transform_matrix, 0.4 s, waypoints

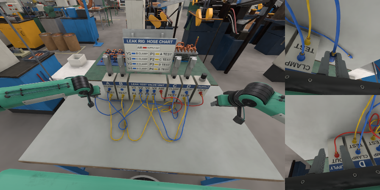R 532 -378 1014, 50 0 -86, -1 100 0, 34. L 603 358 958, 49 15 -86, -29 96 0, 14. Base. Camera 135 6 1460, 70 5 -71, 7 -100 0
right matrix: -0.864 -0.006 0.504 0.532 -0.005 1.000 0.002 -0.378 -0.504 -0.001 -0.864 1.014; gripper: 0.034
left matrix: -0.821 -0.293 0.490 0.603 -0.254 0.956 0.147 0.358 -0.511 -0.003 -0.859 0.958; gripper: 0.014
base: 0.000 0.000 0.000

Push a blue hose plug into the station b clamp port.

right matrix: -0.863 -0.006 0.505 0.532 -0.005 1.000 0.003 -0.378 -0.505 0.000 -0.863 1.014
left matrix: -0.855 -0.106 0.507 0.627 -0.094 0.994 0.049 0.256 -0.509 -0.006 -0.861 0.960; gripper: 0.000
